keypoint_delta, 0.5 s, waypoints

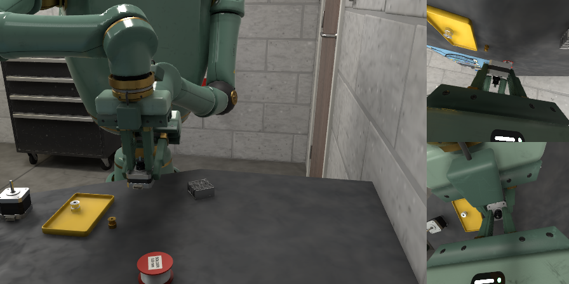R -125 261 621, 1 100 8, 100 -1 -8, 20. L -124 281 626, -6 58 -81, 100 1 -7, 42. Camera 358, 0 34 94, 100 0 0

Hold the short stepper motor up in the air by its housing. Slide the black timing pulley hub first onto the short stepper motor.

R500468496500501499500501499 L500500500490500502510500500
